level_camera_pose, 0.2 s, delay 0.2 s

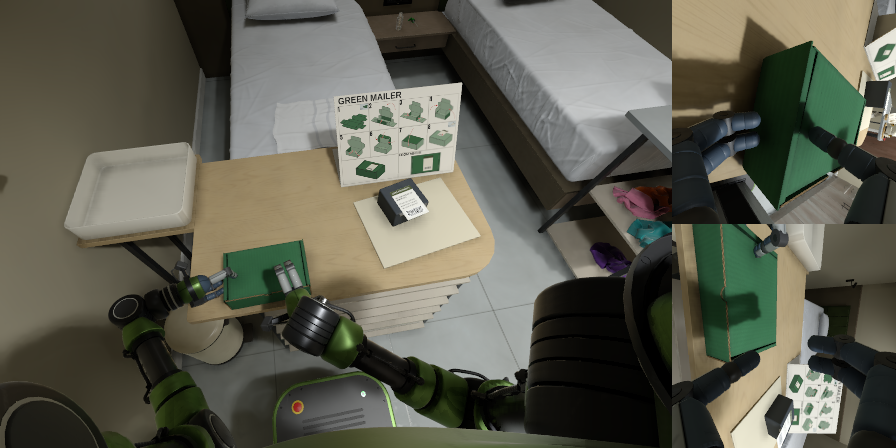R -113 679 271, -39 47 79, -20 -88 42, 46, tips 0 -32 130, 12 31 131, -12 31 131. L -296 811 318, 50 72 49, 70 -66 26, 47, tips 0 33 130, 12 -31 130, -12 -31 131. Base. Head -10 58. Camera 864, 0 85 53, 100 0 0
R472670318461547579480412542046t500500500i500500500m500500500 L426703329550572549570434526047t500500500i500500500m500500500 B500500500 E500500

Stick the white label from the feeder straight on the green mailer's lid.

R472670318461547579479412542060t500489510i500511510m500511510 L426703329549572548571434526032t500495499 E501500
